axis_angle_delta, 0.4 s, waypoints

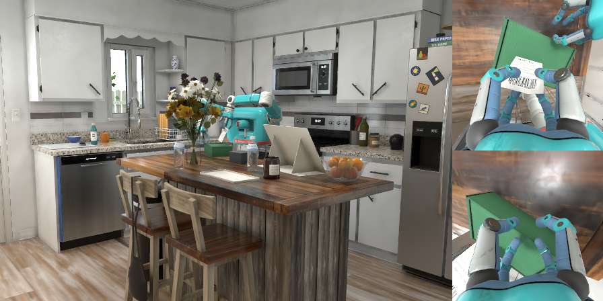R 501 -59 1025, 3 39 -92, -74 -61 -28, 40, tips 0 -27 123, 27 0 123, 0 27 123, -26 0 123. L 406 69 1140, 26 -17 -95, 57 -77 29, 35, tips 0 25 123, 24 0 123, 0 -24 123, -25 0 123. Base. Camera 2560 2239 1340, -70 -70 -12, -71 71 0

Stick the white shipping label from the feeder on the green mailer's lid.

right position: 0.0 0.0 0.0; gripper: 4.0; thumb: 0.0 0.0 0.0; index: 0.0 0.0 0.0; middle: 0.0 0.0 0.1; ring: 0.0 0.0 0.0
left position: -1.2 -3.5 -0.5; rotation: 0.17 -0.98 -0.12 16.6; gripper: 3.5; thumb: 0.0 -0.1 -0.1; index: 0.0 0.0 0.0; middle: 0.0 -0.1 -0.1; ring: 0.0 0.0 0.0
base: 0.0 0.0 0.0
